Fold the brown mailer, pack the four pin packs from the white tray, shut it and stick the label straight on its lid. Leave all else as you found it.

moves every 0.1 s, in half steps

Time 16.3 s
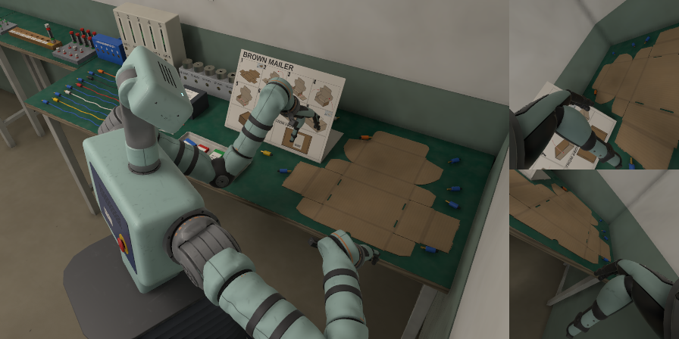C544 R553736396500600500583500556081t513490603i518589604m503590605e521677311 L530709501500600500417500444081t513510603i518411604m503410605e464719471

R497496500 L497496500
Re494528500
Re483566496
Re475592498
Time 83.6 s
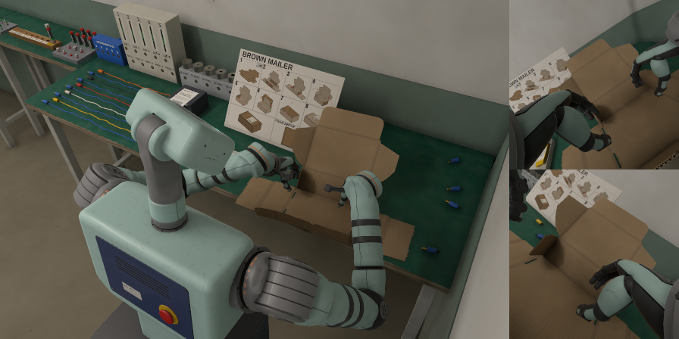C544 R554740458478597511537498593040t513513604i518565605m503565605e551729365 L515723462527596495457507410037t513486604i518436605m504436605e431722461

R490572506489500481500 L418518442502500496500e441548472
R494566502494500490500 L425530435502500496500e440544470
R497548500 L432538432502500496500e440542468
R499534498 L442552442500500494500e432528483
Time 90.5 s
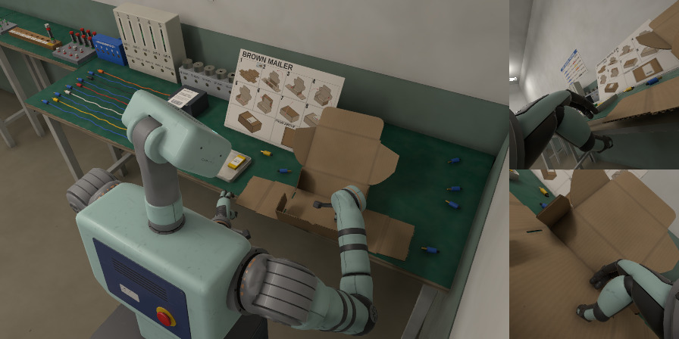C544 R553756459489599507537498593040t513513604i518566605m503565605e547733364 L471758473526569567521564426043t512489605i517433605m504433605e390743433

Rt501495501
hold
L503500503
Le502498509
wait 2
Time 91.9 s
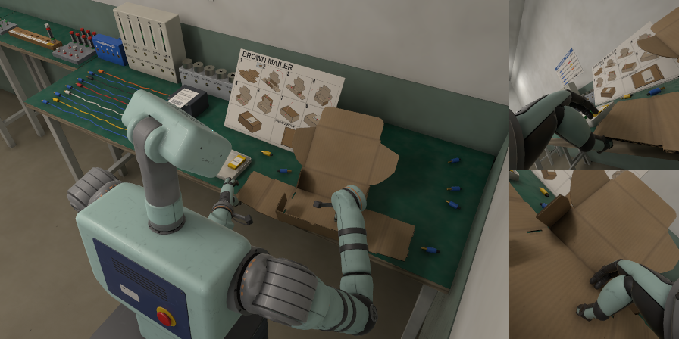C544 R553756459488599507537498593039t513513605i518566605m504566605e547732364 L475751481533571563519560422044t512490605i517433605m504433605e392740441

L504468505486518483500
L504474505485516486500
L505476503485516486500t501499499
L505476503487514488500
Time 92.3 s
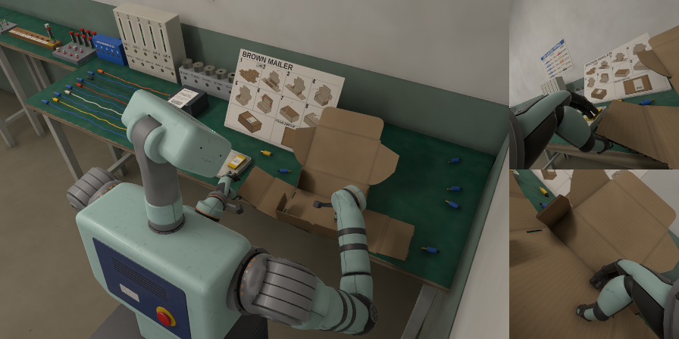C544 R553756459489599507537498593040t513513604i518566605m503565605e547732364 L476746481547573551515550415044t512490605i517433605m504433605e385737446

L508478503487514488500
L513480502487514488500e487482525
L513480499487514488500e490482525
L514480498485514489500t501498500e489482520
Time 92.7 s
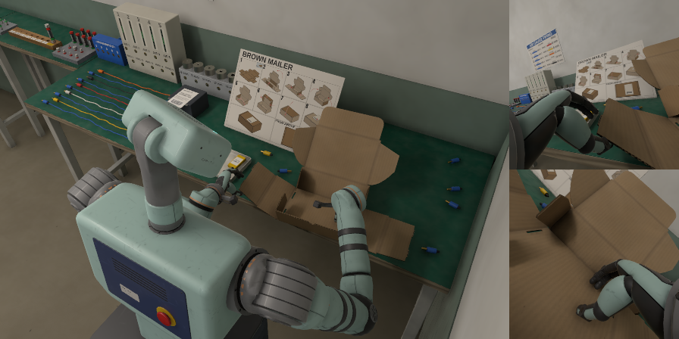C544 R553756459489599507537498593040t513513604i518566605m503565605e547733364 L479741481559572536509538408044t512490604i517433605m504433605e382733450

Rm501515503 L516482500485512489500
L518484500485512489500
L521486497484512490500t501498501
L523486496485510492500
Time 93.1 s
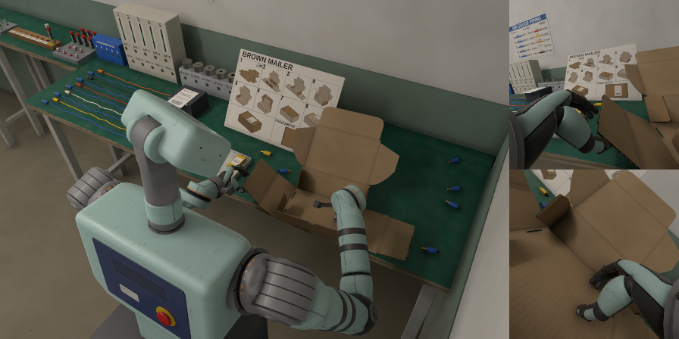C544 R553756459489599507537498593040t513513604i518566605m504565605e547732364 L483738479568571522503527404043t512489604i517433605m504433605e381730454

L529488493489508494500
R499520498497498503500 L535488491493506495500e525502510
Rm500515503 L524492495497504497500t502499500
hold
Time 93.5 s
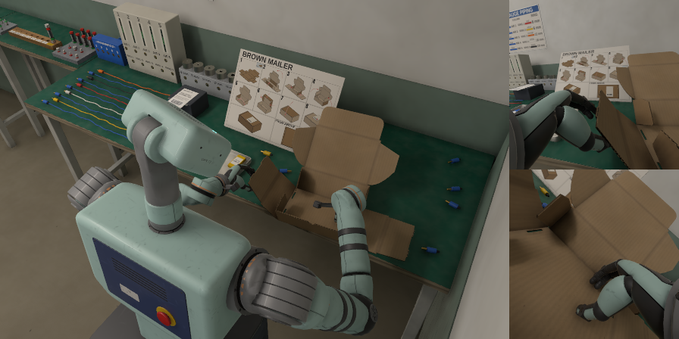C544 R553756459489599507537498593040t513513604i518566605m504566605e547732364 L488736478571569516500523403042t513488605i517433605m504433605e385730456

Lt502500500
Lt501501500
L504500499498500501500t501501500
L518502493497500505500
L530504489497502508500t501501500
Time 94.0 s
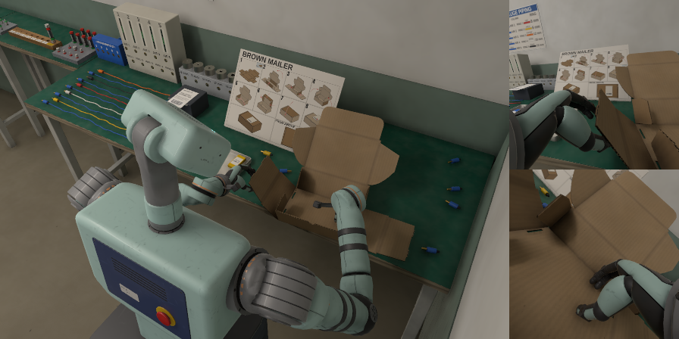C544 R553756459489599507537498593040t513513604i518566605m503566605e547732364 L489736477570570515499522402042t513488605i517433605m504433605e387731455

Rm500516503 L537510491496504517500
L542514493497506524500t501502500
L544512493501510528500e563496517
L544506493505512530500e562490520
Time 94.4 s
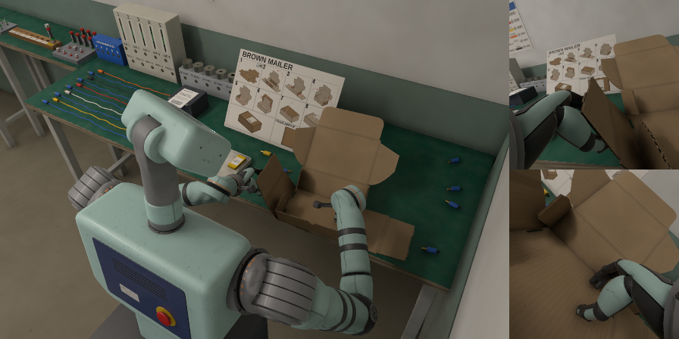C544 R553756459489599507537498593040t513513604i518566605m503566605e547732364 L496739475560579511492520402043t513489605i517433605m504433605e399731457

L546502495509514529500e560486520
L546500495513518524500e551482522
L543500494517524517500e535476528
L540500494518526511500
